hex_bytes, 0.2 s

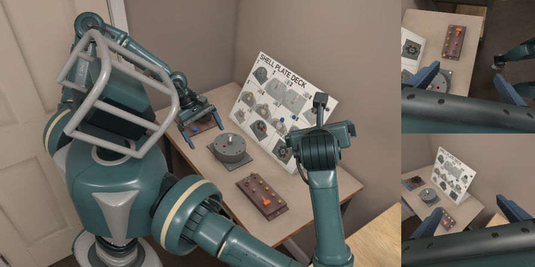R 272 533 581, 33 49 81, 91 -38 -14, 110. L 15 788 833, 44 83 -34, -82 22 -53, 110. Base. Camera 1037, 0 68 73, 100 1 0

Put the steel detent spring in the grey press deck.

80080080080080080000073D79B85F8A886069D000800800800
